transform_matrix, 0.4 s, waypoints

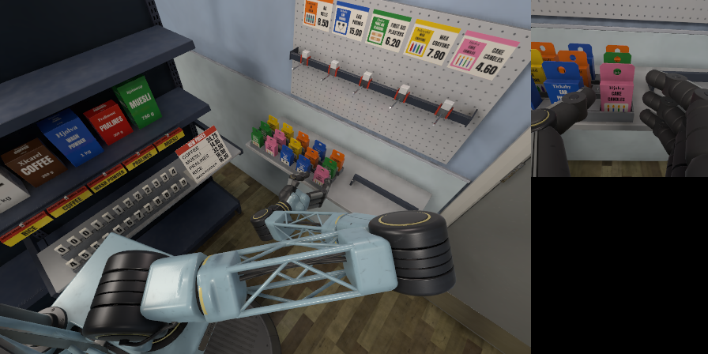R 647 -236 64, 91 -38 -14, -39 -92 -1, 63, tips 0 -44 176, 30 42 178, 0 42 178, -30 42 178. Base. Camera 43 -285 835, 57 24 -78, 35 -94 -4
matrix: 0.124 -0.389 0.913 0.647 -0.062 -0.921 -0.384 -0.236 0.990 -0.009 -0.139 0.064; gripper: 0.063; thumb: 0.000 -0.044 0.176; index: 0.030 0.042 0.178; middle: 0.000 0.042 0.178; ring: -0.030 0.042 0.178
base: 0.000 0.000 0.000

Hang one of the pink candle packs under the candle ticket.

matrix: 0.133 -0.381 0.915 0.679 -0.057 -0.925 -0.376 -0.245 0.989 -0.002 -0.145 0.048; middle: 0.000 0.041 0.178; ring: -0.030 0.041 0.178
